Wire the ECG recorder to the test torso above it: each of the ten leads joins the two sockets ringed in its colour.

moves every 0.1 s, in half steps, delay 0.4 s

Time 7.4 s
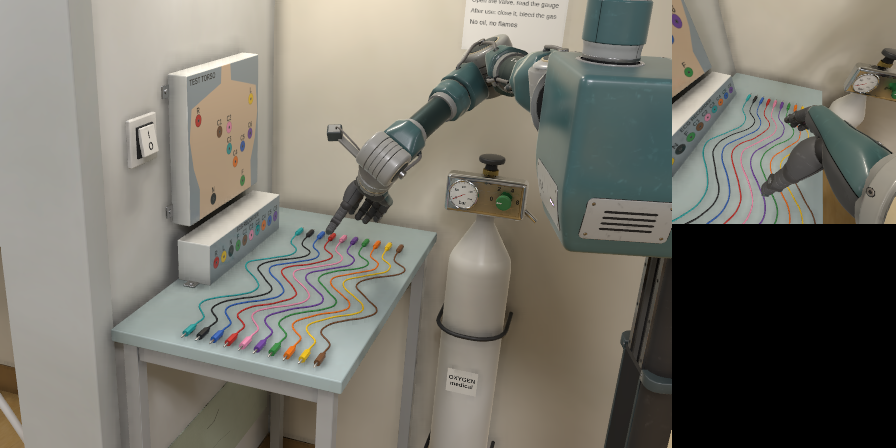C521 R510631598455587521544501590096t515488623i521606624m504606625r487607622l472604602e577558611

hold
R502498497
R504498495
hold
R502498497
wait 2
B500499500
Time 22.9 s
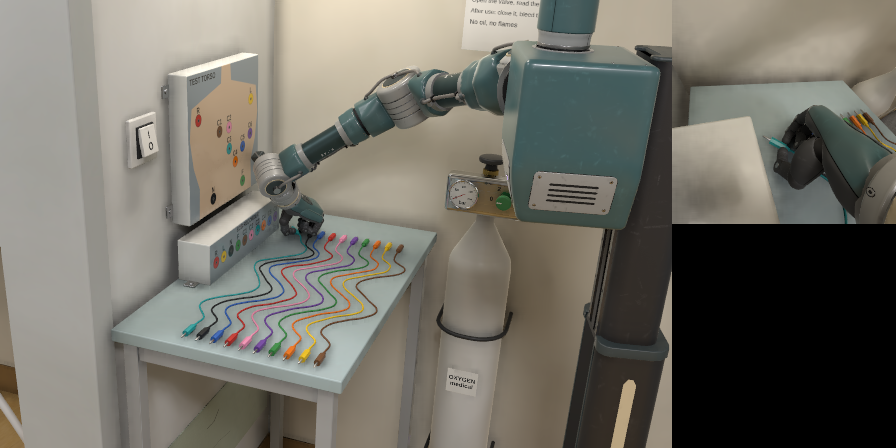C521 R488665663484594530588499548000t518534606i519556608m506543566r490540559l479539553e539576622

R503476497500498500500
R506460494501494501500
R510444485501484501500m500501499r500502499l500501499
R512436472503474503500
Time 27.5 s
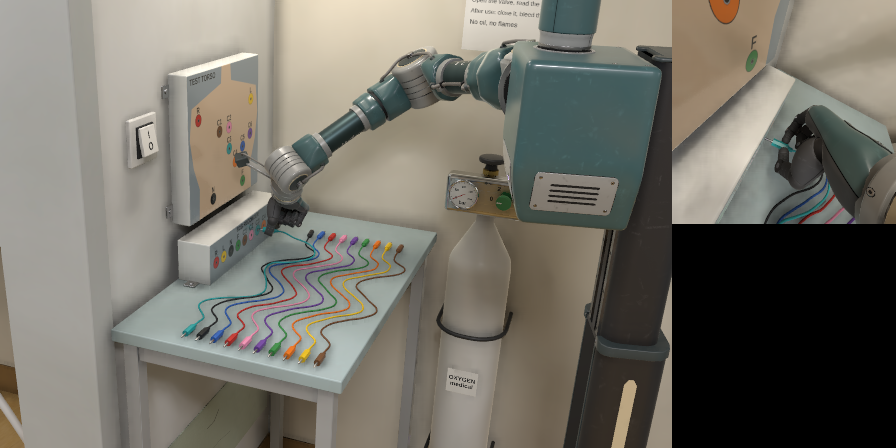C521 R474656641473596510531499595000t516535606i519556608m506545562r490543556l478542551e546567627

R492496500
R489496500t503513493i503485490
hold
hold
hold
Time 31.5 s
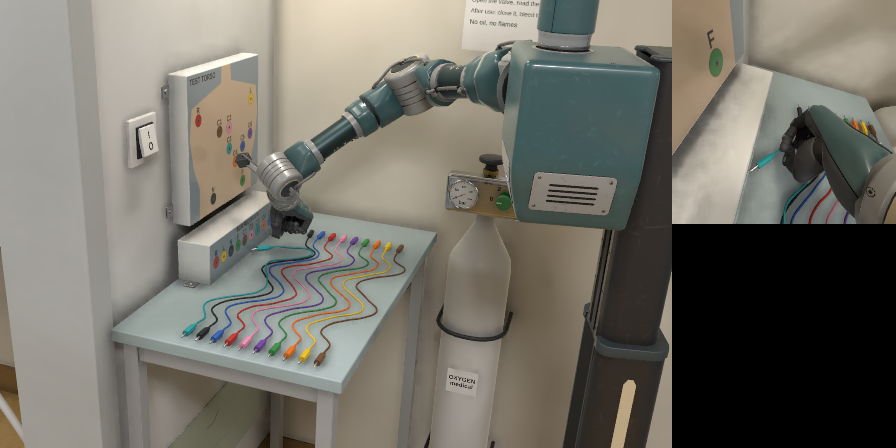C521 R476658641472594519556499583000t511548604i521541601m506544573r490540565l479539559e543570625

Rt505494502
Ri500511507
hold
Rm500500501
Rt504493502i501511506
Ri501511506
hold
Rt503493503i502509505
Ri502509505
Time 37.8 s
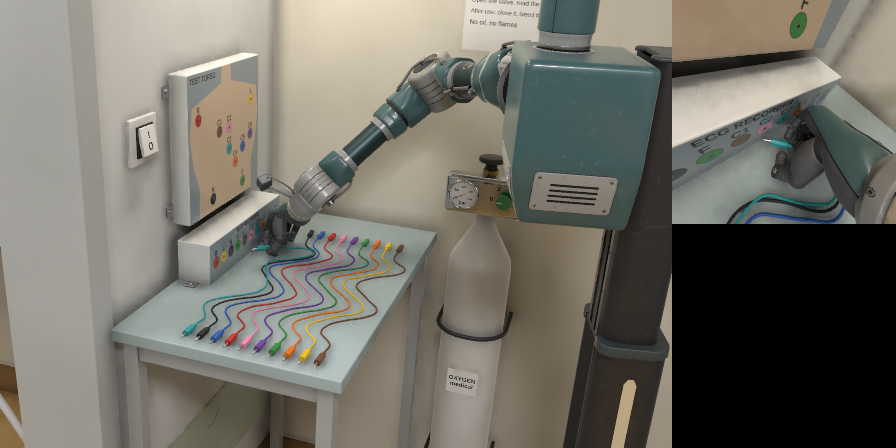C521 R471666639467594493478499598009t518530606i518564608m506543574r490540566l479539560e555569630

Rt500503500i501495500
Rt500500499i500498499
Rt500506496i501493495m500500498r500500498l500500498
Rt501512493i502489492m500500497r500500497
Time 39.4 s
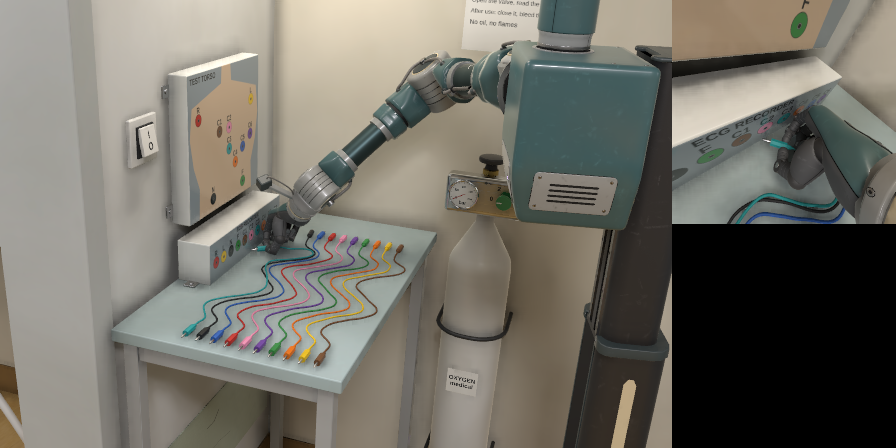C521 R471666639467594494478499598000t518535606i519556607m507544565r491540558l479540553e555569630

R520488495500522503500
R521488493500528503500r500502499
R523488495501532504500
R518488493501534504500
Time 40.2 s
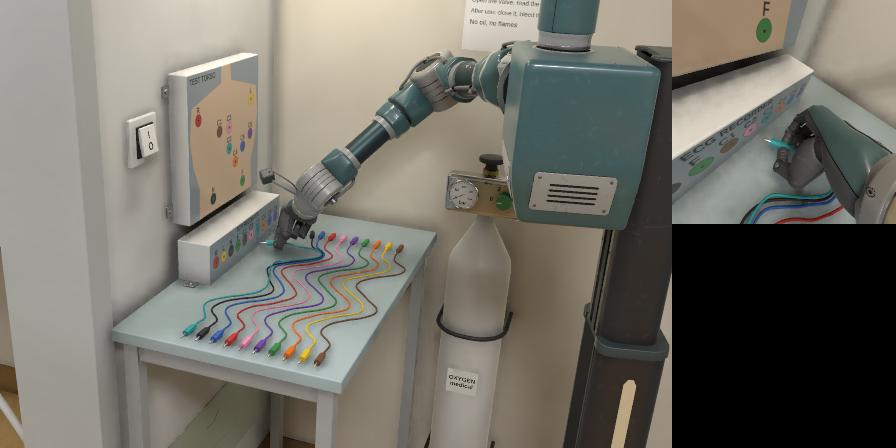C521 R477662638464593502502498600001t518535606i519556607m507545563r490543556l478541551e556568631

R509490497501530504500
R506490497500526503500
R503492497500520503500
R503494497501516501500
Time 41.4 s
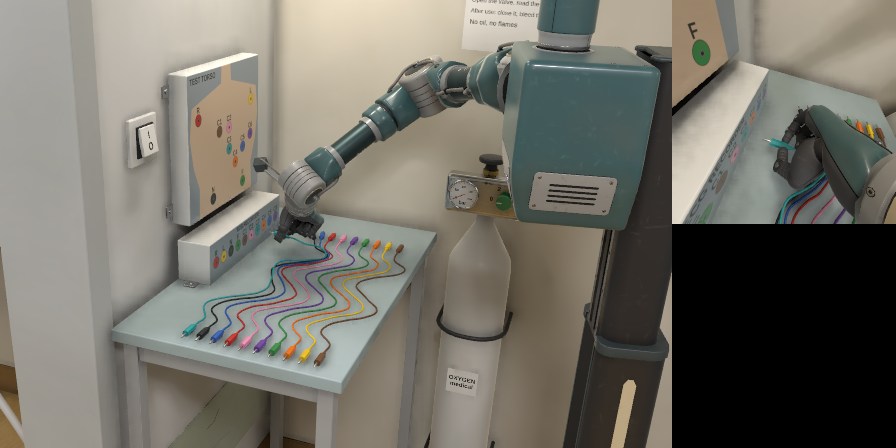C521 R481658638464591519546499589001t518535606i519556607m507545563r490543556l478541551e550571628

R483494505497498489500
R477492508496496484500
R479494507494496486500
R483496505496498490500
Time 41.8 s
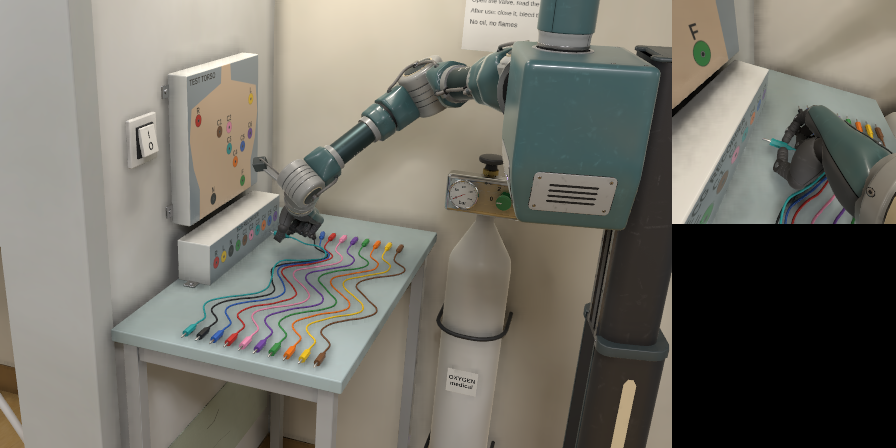C521 R480658638464591519547499588001t518535606i519556607m507545563r490543556l478541551e550571628

R489498503
R493498504500500500500
R494498500
R497496500
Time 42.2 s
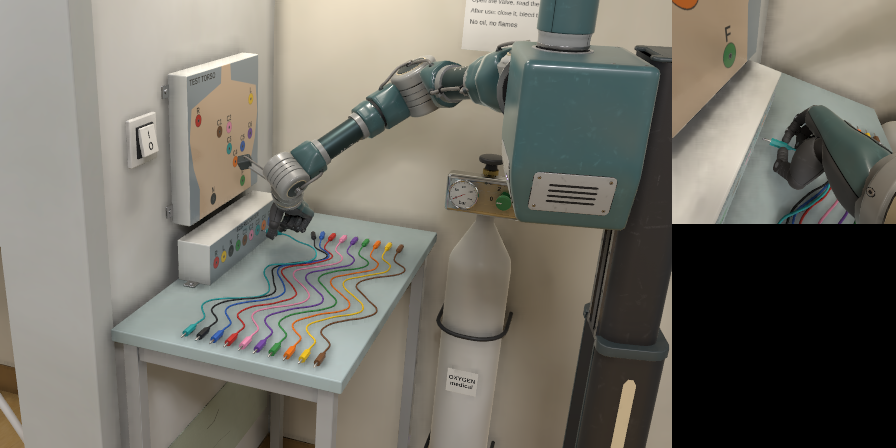C521 R476657640473595515544498590001t518535606i519556607m507545563r490543556l478541551e546571627

R497496497
R499494499
R497494497
R499496499
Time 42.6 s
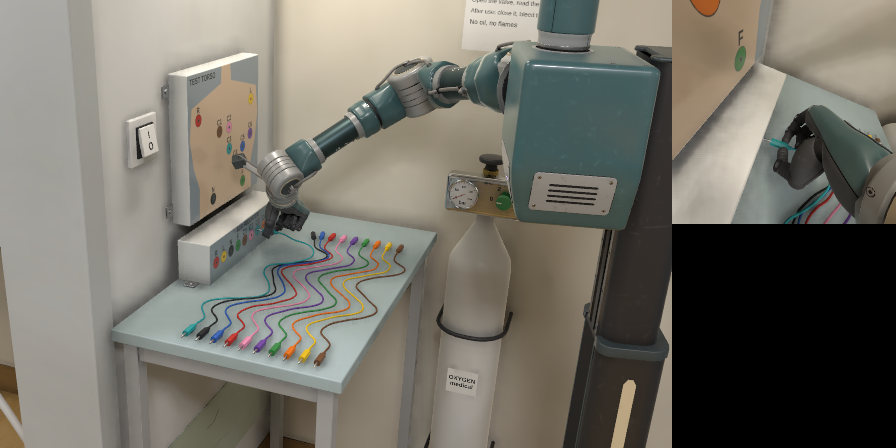C521 R474657640474595515544498590001t518535606i519556607m507545563r490543556l478541551e544571626

R497500500t500507497i501492496e492496497
R496502501t501509496i502491495
Rt501510495i502490494
R494500500t502512494i502488493
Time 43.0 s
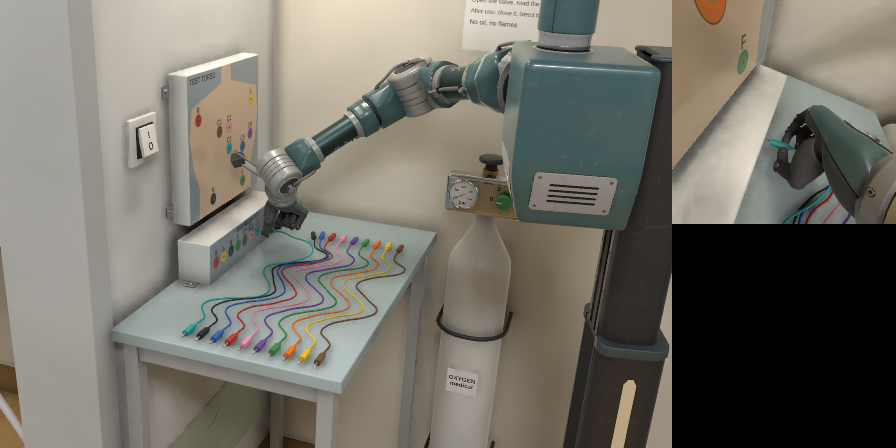C521 R474657640474595515544498590001t518535606i519556607m507545563r490543556l478541551e544571626

Rt502513493i502487492
Rt502514492i502486491
Rt503514492
hold
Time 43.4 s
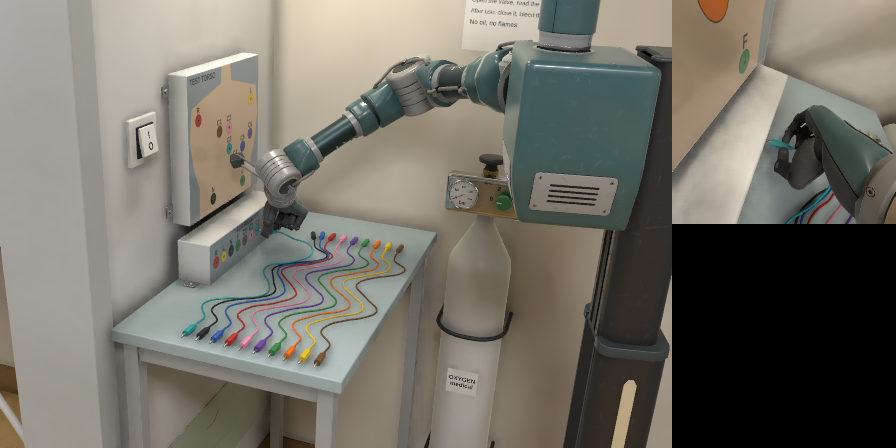C521 R473657641474595515545498589000t517535606i519556607m507545563r490543556l478541551e543570625

hold
hold
R497496500501498501500t504517491i503483489
R499496499500496503500t506525483i505476481
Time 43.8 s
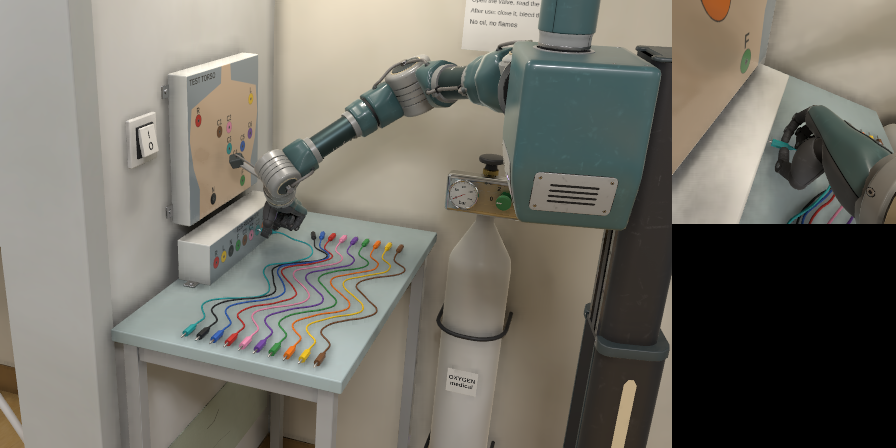C521 R473657641474595515545498589000t516535605i520556607m507545563r490543556l478541551e543570625

R496496499501496504500t506526482i506476480
R497498500501496504500t506527481i506475480
R492496500501496504500i506475479
R490496501501496504500
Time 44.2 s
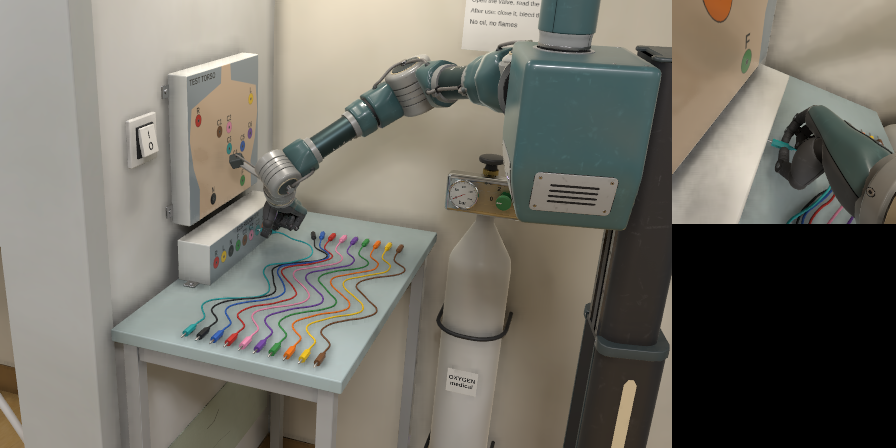C521 R473657641473595515544498590000t516535605i519556608m507545563r490543556l478541551e543570625

R486496503
R486494503
R483494503
R480494503
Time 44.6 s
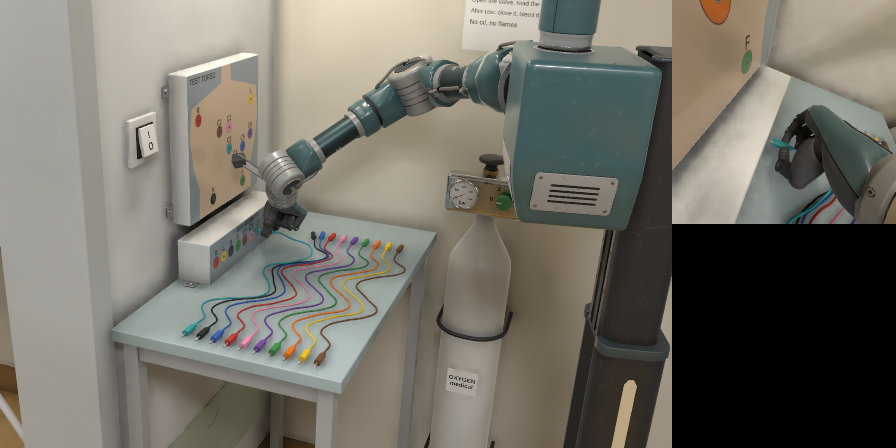C521 R472657641471594515541499591000t516536606i519556608m507545563r490543556l478541551e544570626

R479494504
R476494504
R474494505
R477492505
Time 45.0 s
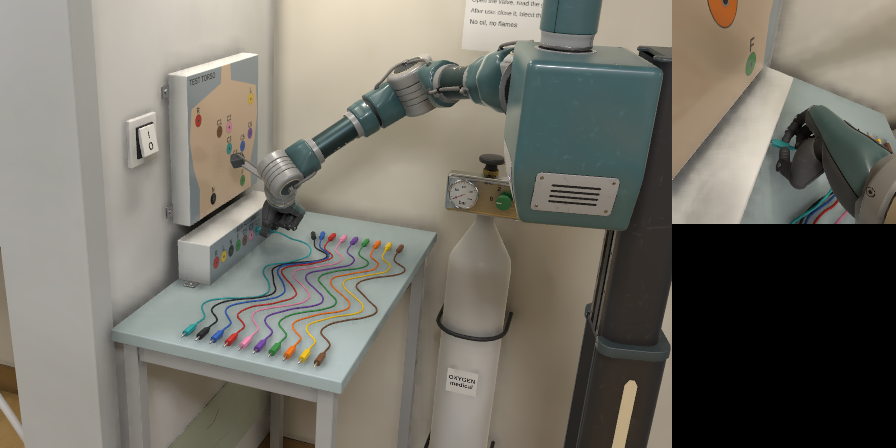C521 R471657641470594515541499591000t515537606i519556608m507545563r490543556l478541551e543570625

R479492504
hold
hold
R493496501500500500500
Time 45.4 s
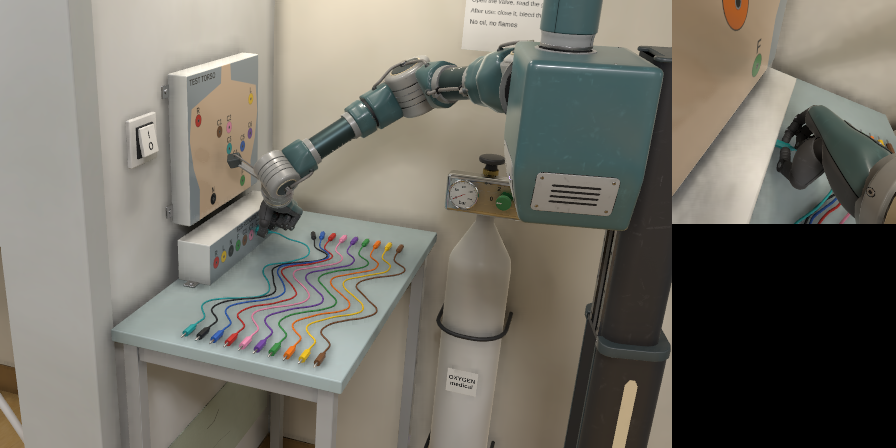C521 R470657642471594515541499591000t514537606i518556608m507545563r490543556l478541551e542571625

R504498499t506520486i505479484
R507498499t502508496i502492496
Rt499500500i500501500
Rt499499500
Rt499498500i499502500
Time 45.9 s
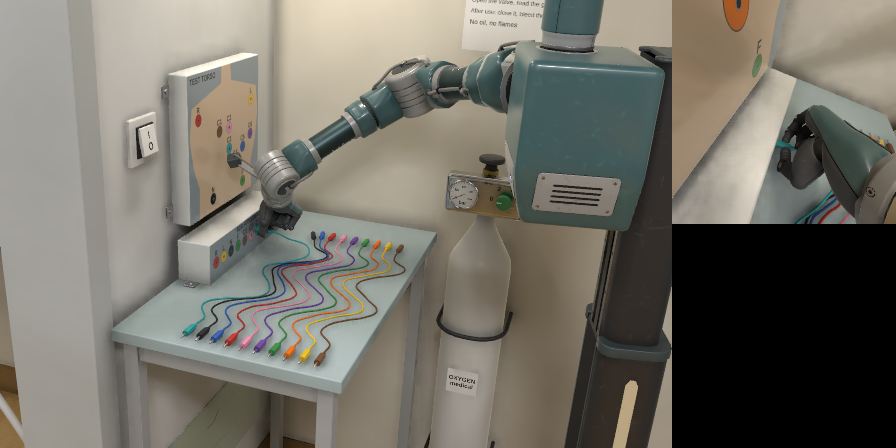C521 R470657642470594515541499591000t514537606i519556608m507545563r490543556l478541551e542571625

Rt500498500i499502500
Rt501494500i499506500m500500502r500499501l500499501
Rt502492501i499507499m500499506r500499502l501498503
Rt503496500i500505499m500498507r500498506l501498505
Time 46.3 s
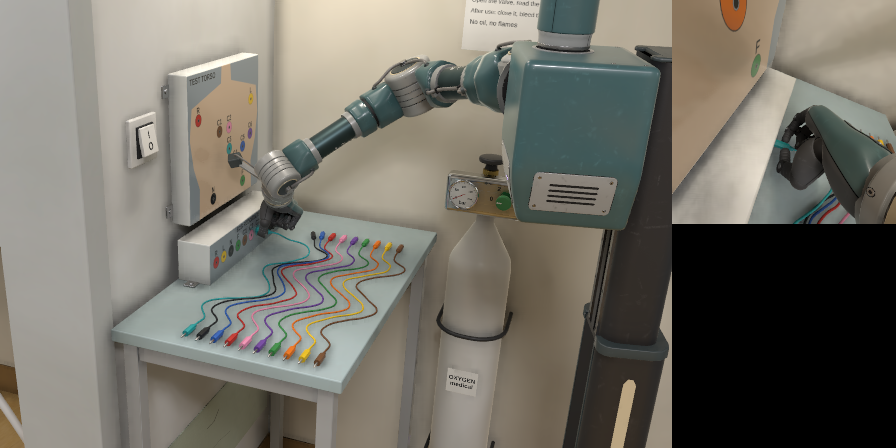C521 R470657642470594515541499591001t514535606i519558609m507545563r490543556l478541551e543571625

Rt502500500i500501499m500499507r500499504
Rm500500505r500499506
R504492496t501501500r500499505l500500502
R509484494m500501502r500499503
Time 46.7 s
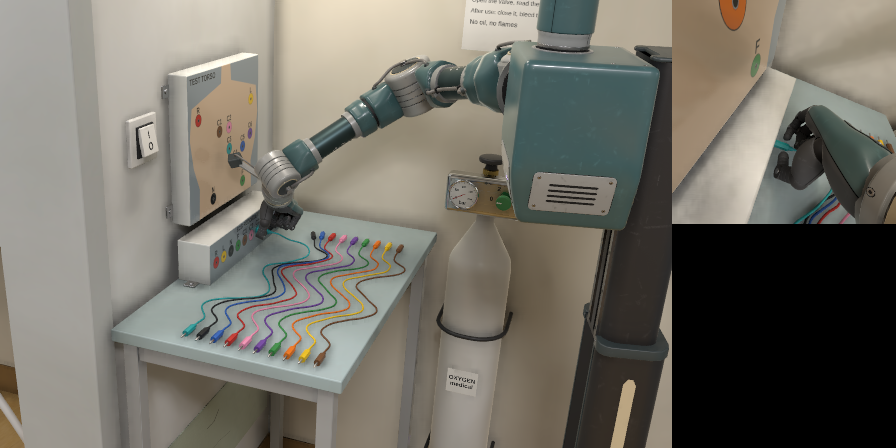C521 R470657642470594515541499591011t515528606i517564608m507544567r490542558l479540553e543571625

R514472494r500500502l500500502
R516468493500502500500t500497500i500503500l500500502
R523472492500508500500t499491501i499509500
R527482490499514501500t498486502i498514501
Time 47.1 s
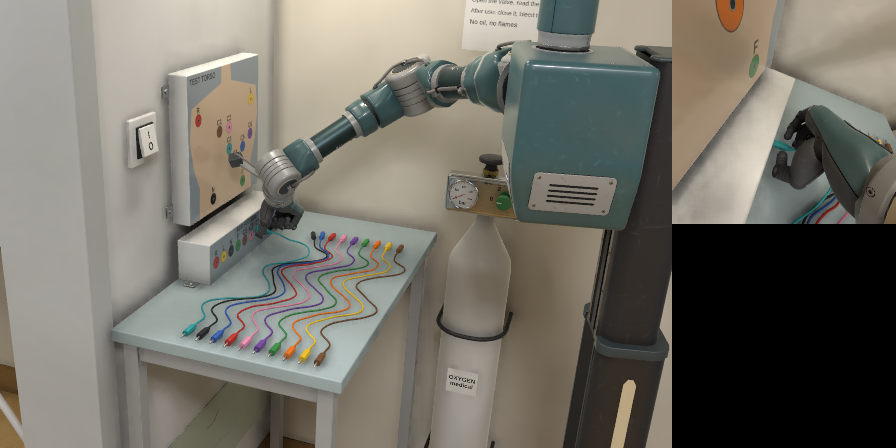C521 R471657642471594515541499591010t517529606i518565608m507543573r490540565l479539557e543570625

R533484493500522503500t497484509i498516509
R535482499500530503500t498485514i498516517
R537482506497536503500t500490513
R534484509497538503500i500504506
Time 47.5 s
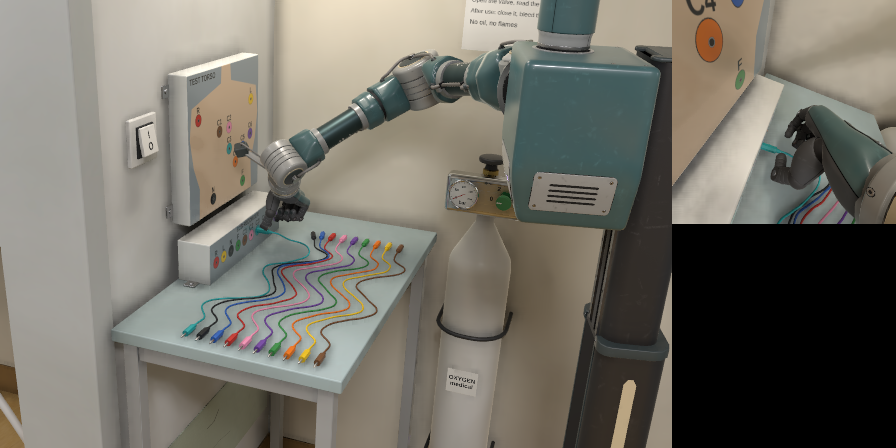C521 R475651640471594516544499590019t517523607i517571608m507544574r490540566l478539559e547568627

R530488516499540504500
R527490521499540504500t500499501
R525490526497540503500
R521492527497538503500
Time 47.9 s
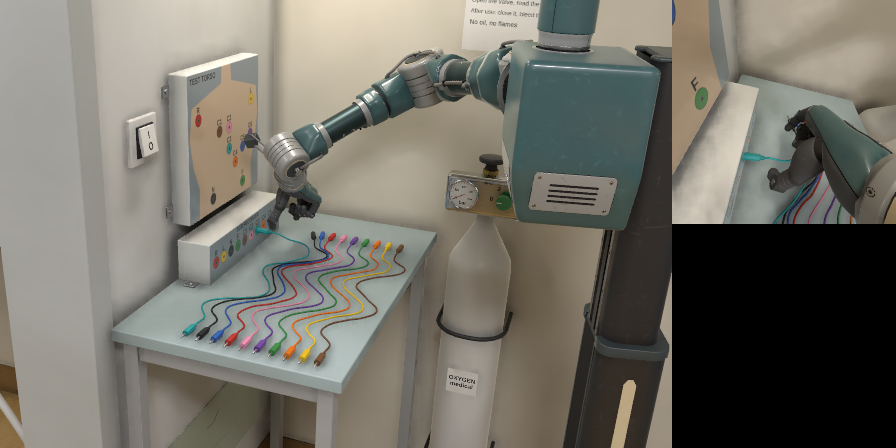C521 R481648641472594521563501578046t515506622i514590624m507544574r490540566l478539559e549567629

R515496527499536504500t500499500
R512500524499532504500
R508502520499524501500
R507502516499518501500
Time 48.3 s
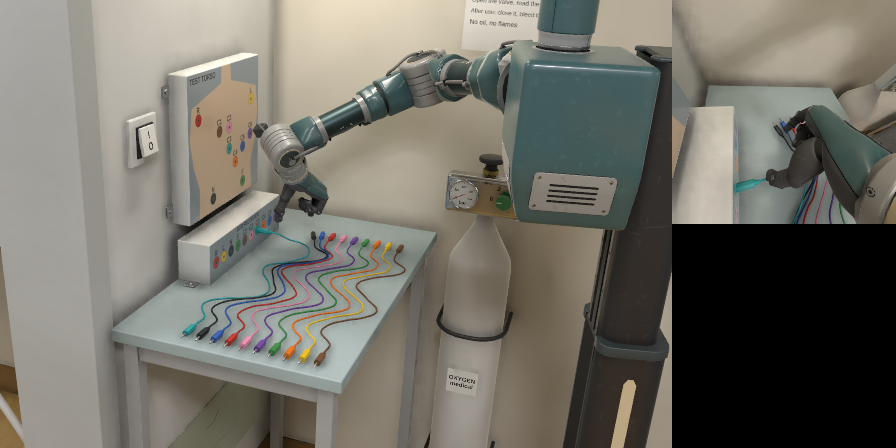C521 R487646646477594526582504557047t515505624i515590625m507544574r490540566l478539559e550567629

R504502510499512501500
R503500506501508501500
R501500501501504501500
hold
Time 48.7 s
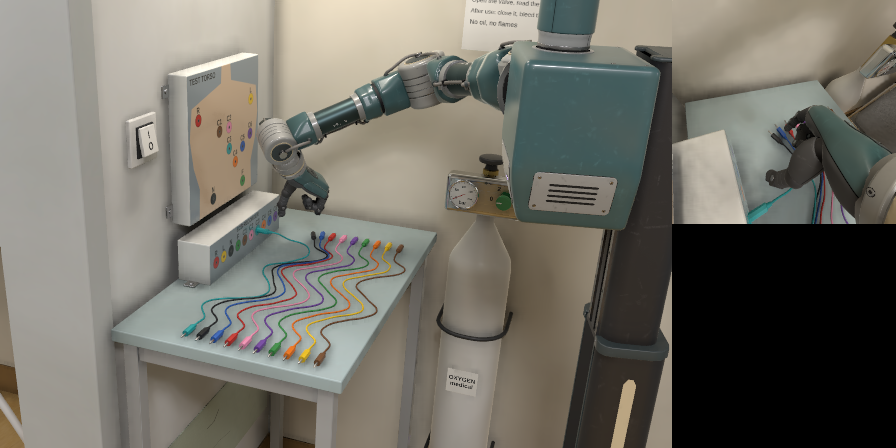C521 R489646651480593530591507540048t515504624i515590625m507544574r490540566l478539559e549568628

hold
R501498499
hold
R501498499
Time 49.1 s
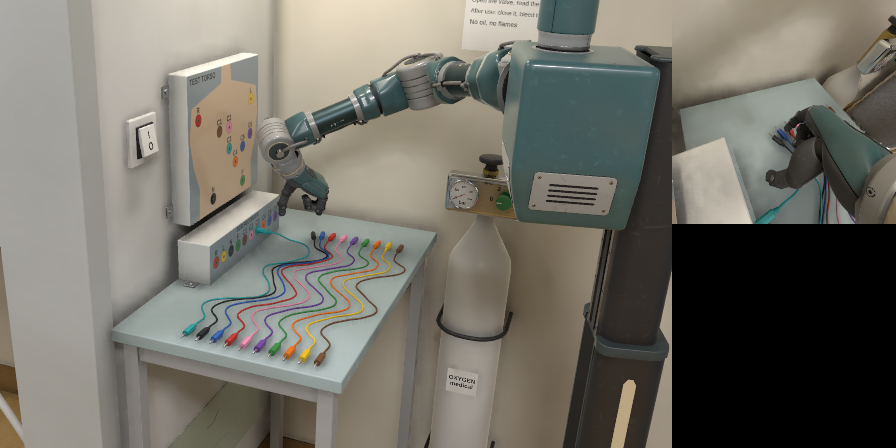C521 R489647653481593531594508534048t515504624i515590625m507544574r490540566l478539559e548568628

hold
R503506497
R503514497
R501524496499498499500
R500530497
R501534499
R501536496
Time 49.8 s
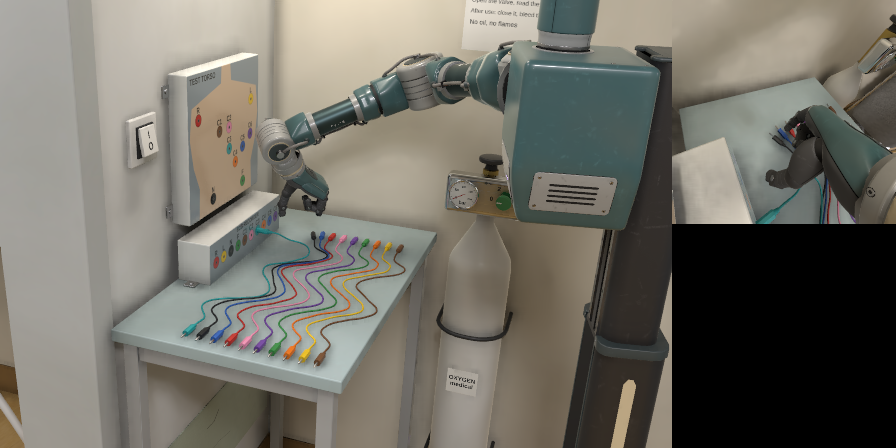C521 R490648653481593531594508534048t515504624i515590625m507544574r490540566l478539559e548568628

R503530497
R503522497
R501512499
R501506496
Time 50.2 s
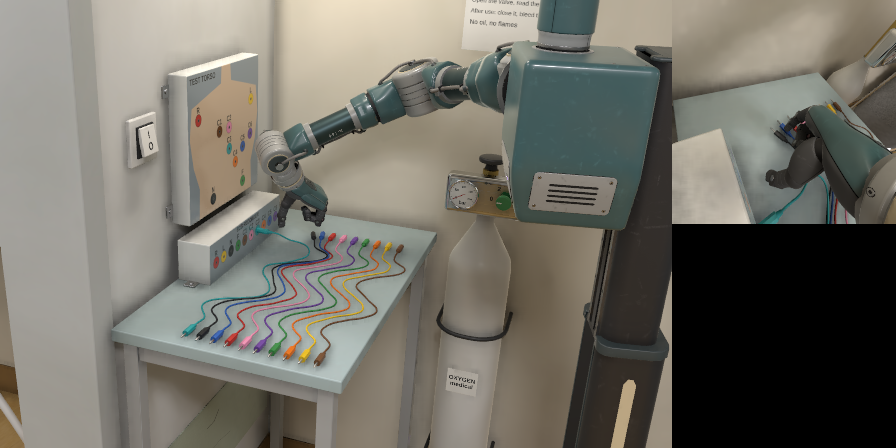C521 R489655653482594530594507535048t515504624i515590625m507544574r490540566l478539559e546571627

R501502499
hold
R501498499
Rt500501499
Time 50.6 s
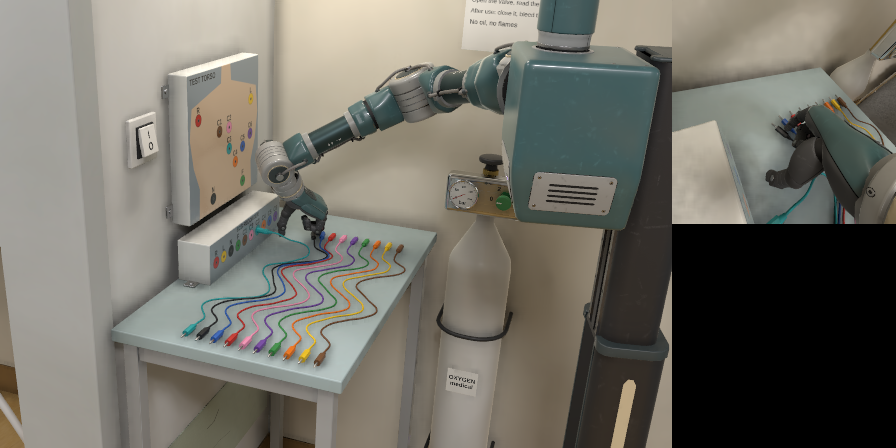C521 R489659653482594530594507535048t515504624i515590625m507544574r490540566l478539559e545574625

Rt500505498i500497500
R500500497t500509501i501491500m500500498r500500498l501500499
Rt500506501i500493500m500500497r500500497l501500498
Ri500495500
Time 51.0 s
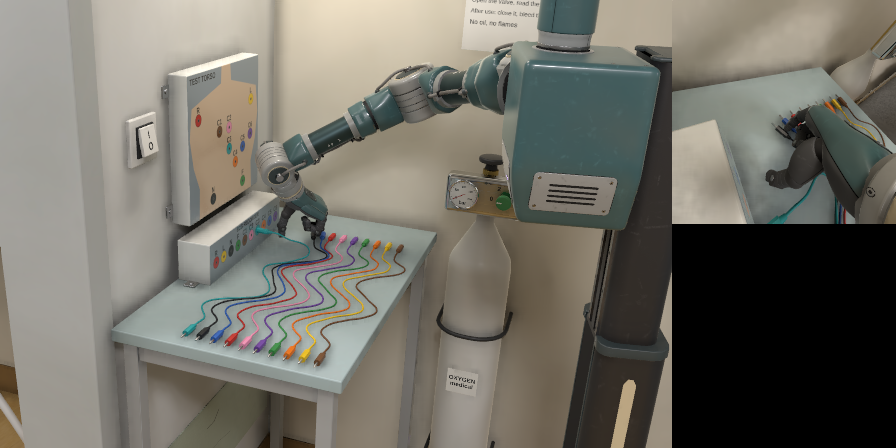C521 R490659653482594530594507535048t515504624i515590625m507544574r490540566l478539559e545574625

hold
hold
Rm500500499l500501500
hold
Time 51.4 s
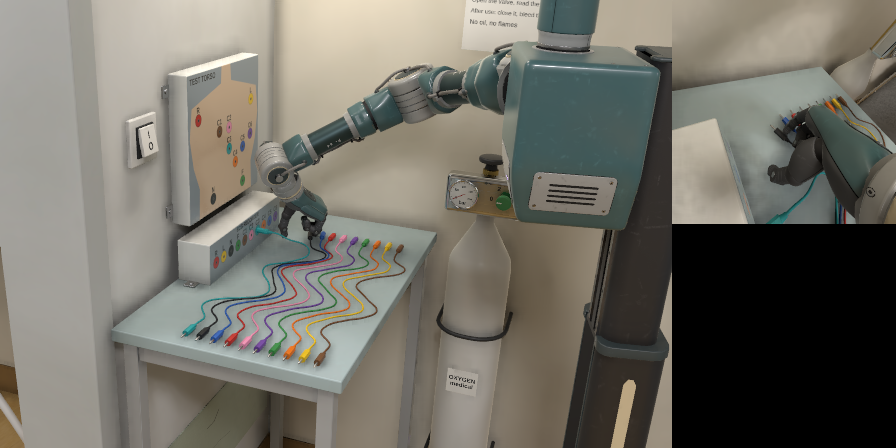C521 R489660653482594530594507535037t515512624i515583625m507544572r490540564l479539558e545574625

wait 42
R501502499
R500506500
R499512501500500497500
R499514501501500496500
R500514500503500494500t500501500i500498500
R500518503503498494500t500503500i500497500r500500499l500500499
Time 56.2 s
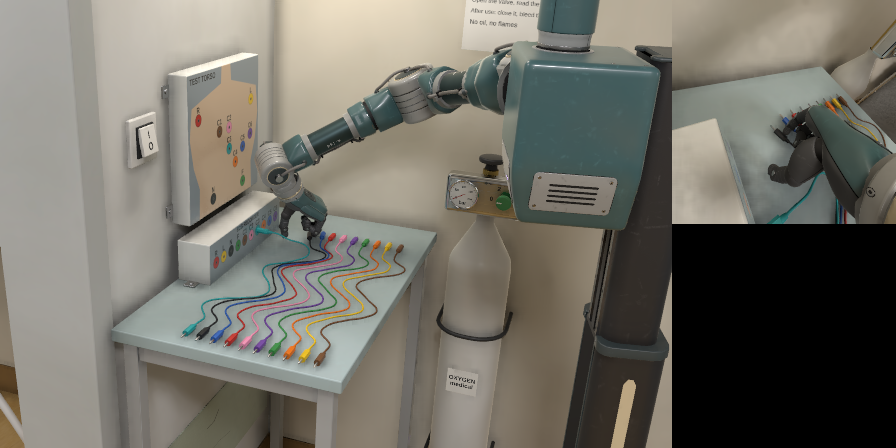C521 R489660653482594530594507535036t515512624i515582625m507544570r490540563l479540557e545574625

R500520503501498496500t500504500i500496500
R497522503500500497500t500504500i501496500m500500499r500501499
R497522503500500497500t500504500i501495500r500501499
R500524503501498496500t501505500i501494500
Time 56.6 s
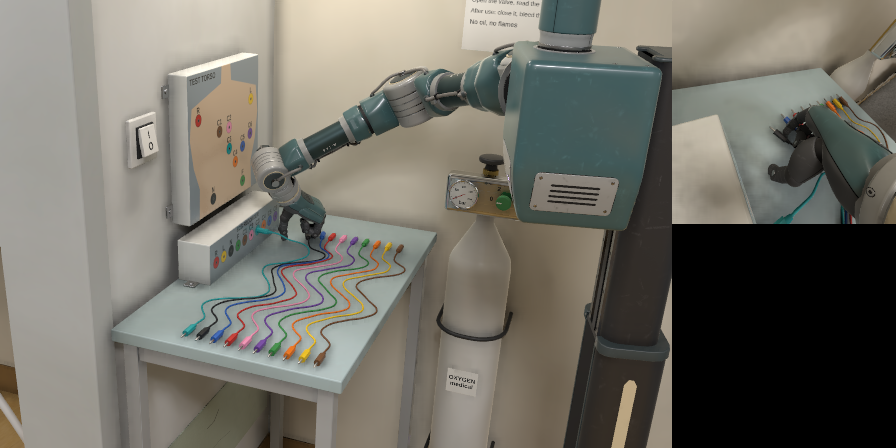C521 R489661654485594532594503534035t515512624i515581624m507544570r490540563l479540557e542576623

Rt501505500i501494500
Rt501505500i500494500
Rt501506500i501494499
Rt501508500i500493499m500500499l500500499
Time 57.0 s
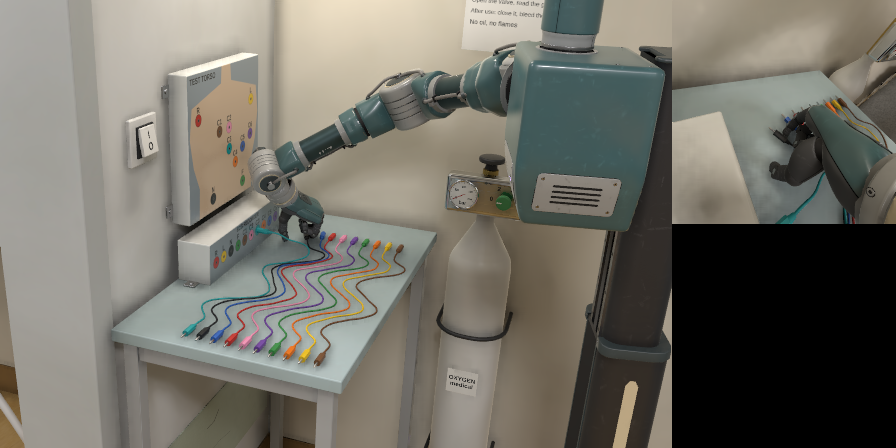C521 R489662654488594533594500534029t515516623i515578624m507544570r490541562l479540556e539577621

Rt500508500i500493500r500500499
Rt499507500i500494500
Rt499507499i501494499
Rt499508499i501494499
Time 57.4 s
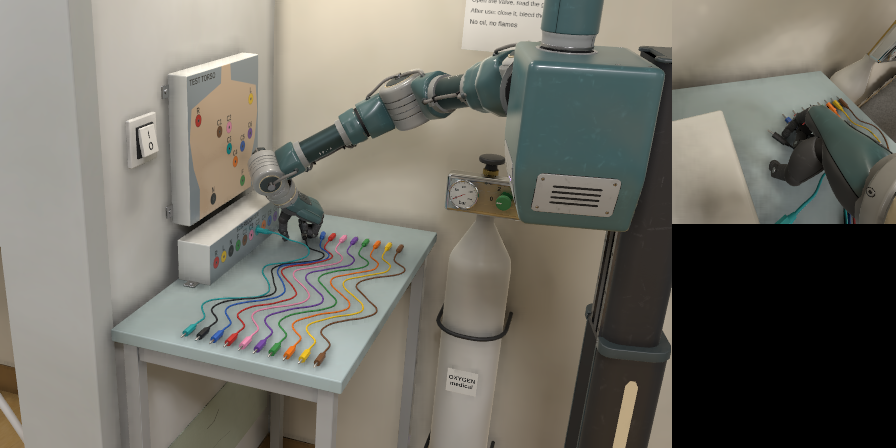C521 R488662654487594533594500535025t517519623i516574623m507544569r490541562l479540556e539577621

R504518499t499507499i501494499m500500499
R506504497t498506499r499500499
R504492496
R504490496t497496502i499506502m500500502r500500501l501500501
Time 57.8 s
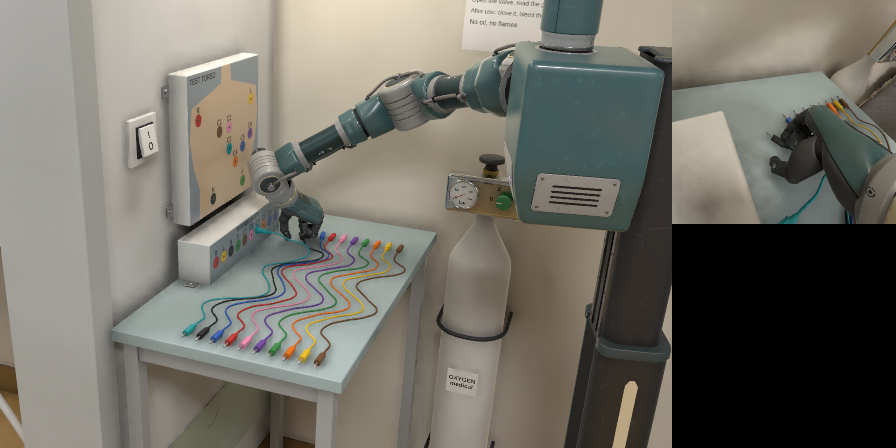C521 R489662654488594533594500535018t518523623i516569623m507544569r490541561l478540555e539577621

Rt498481503i498520503m500500505r500500502l500500502
Rt498473503i498526503m500500506l500500503
Rt499479501i499520501r500500502l500500502
Rr500500502l500500502
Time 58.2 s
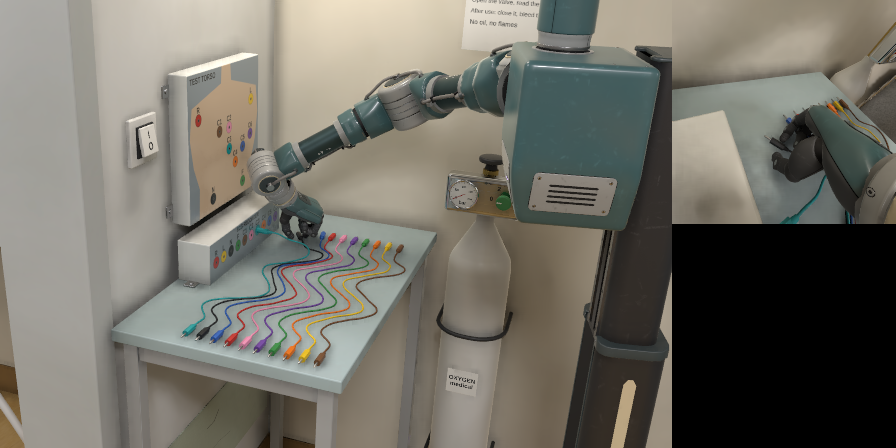C521 R489662655489594533594499535009t517530621i517564622m507544568r490541560l478540555e540577622

R501494499t500498498i500498495r500499503l501499502
R501484499t501506493i500490486e496488501
R501472499t501512485i501488483
R503458497t501511485i501490488
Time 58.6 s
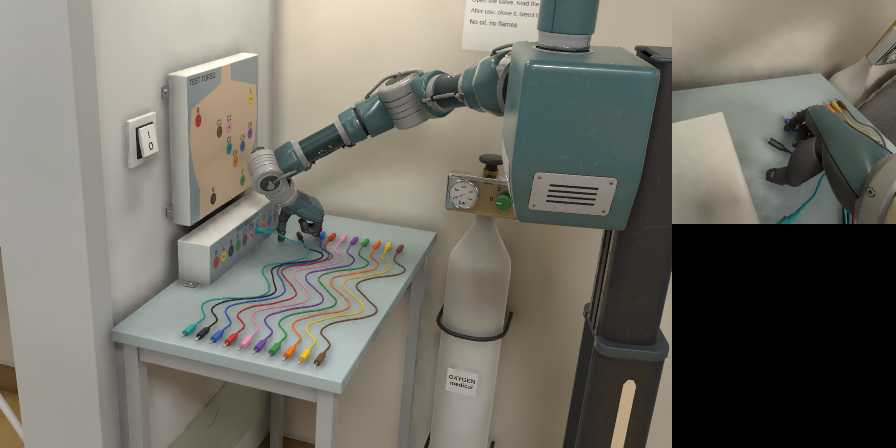C521 R489661654489594533594499535048t515504625i515591626m507544574r490541563l478540558e540576622

R504454499t501510489i501497495
R501458499t500504495i500497499
R501468499t500503498i500499499
R500478497t500505499i501495499m500500499r500500499l500500499
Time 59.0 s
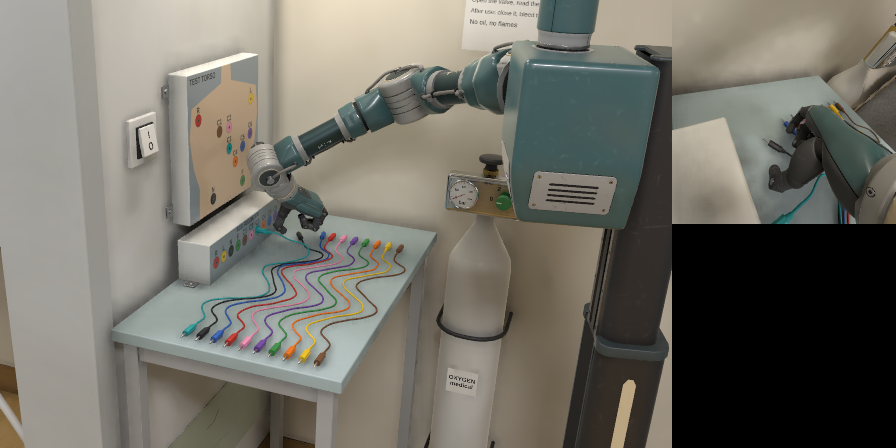C521 R489657654489594533594499535033t516513614i516579610m507544574r490540566l479539560e540574623

R501486499t500502500i500498500m499500500r500500501l500501500
R501492499t500504499i501495499m500500499r500500499l500500499
Rt500509498i501490497m500500497r500500497l500500498
Rt500499500i500499500m500500501r500500501l501500500
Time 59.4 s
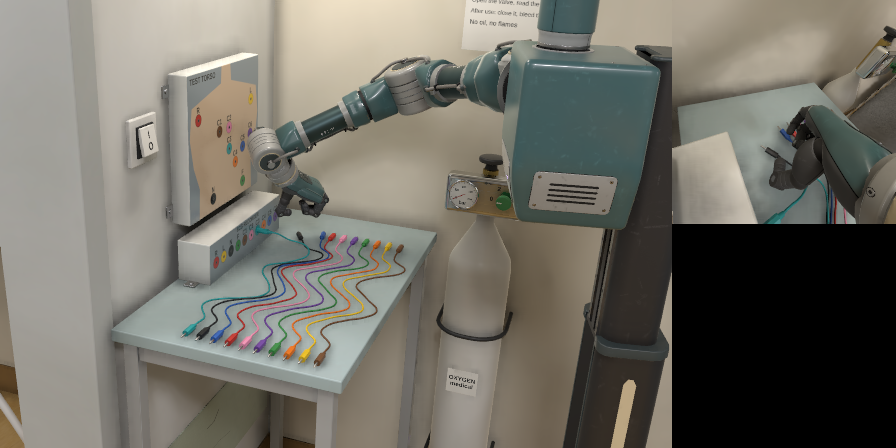C521 R489650654489594533594499535025t516519606i516575607m507544574r490540566l479539560e542570625

Rt500496501i499505502r500500502l500500501
Rr500500502
hold
Rt501503500i501496500
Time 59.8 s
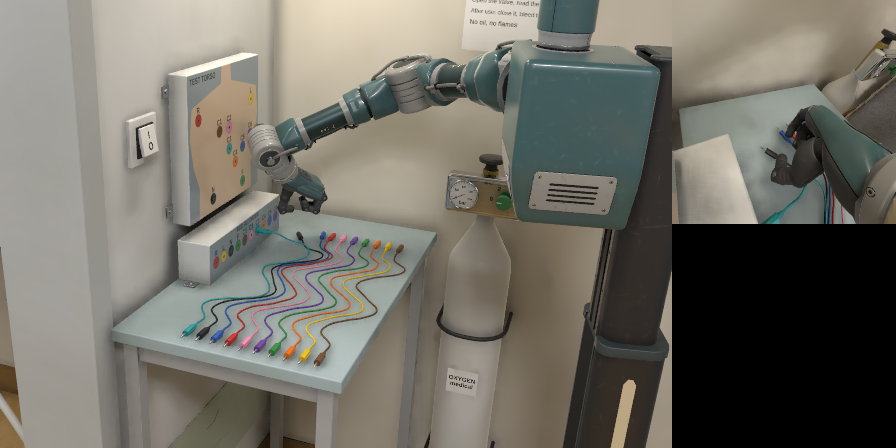C521 R489649654489594533594499535013t516527605i518566605m506544572r490540564l479539558e543569625

R501506499500504500500t501505500i501495500
R503516500500508500500i501495500
R503528500500512500500i500497500
R503536500501512501500i500498500
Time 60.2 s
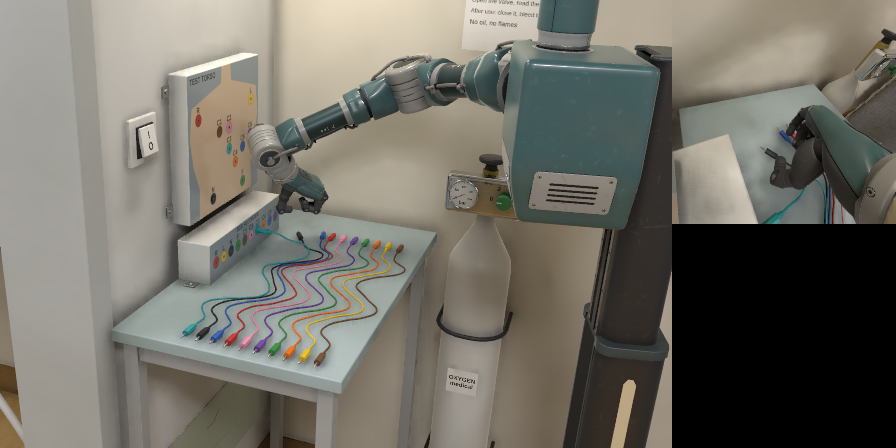C521 R489649654489594533594499535022t516521606i516573608m506544574r490540566l478539559e543569625

R503542503501512501500t500502500
R503544503500512500500t500500499i501497499m500500499
R503538500500510500500t500505498i501493497m500500497r500500498l501500498
R503528497t500500501i499500500m500499500r500501500l501500500
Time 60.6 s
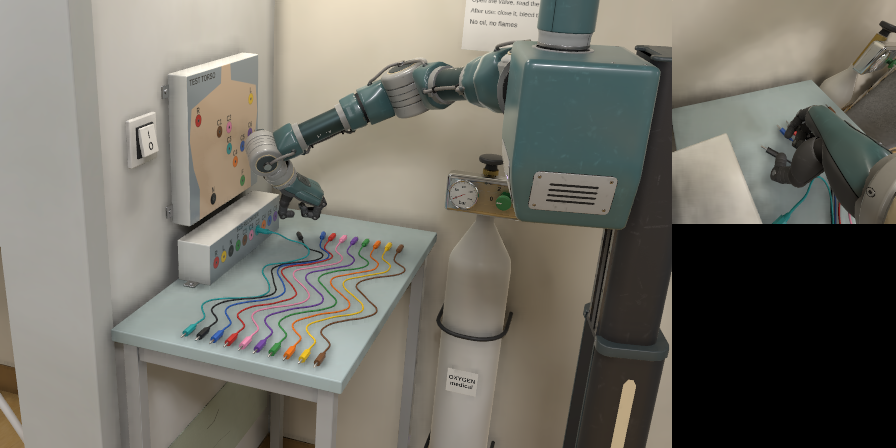C521 R489653655491594533596499529014t517526606i517567608m506544574r490540566l478539559e541571624

R503518497t500500501i499503501m500500501r500500501
R501512499r500500501l500500501
R501506499
hold
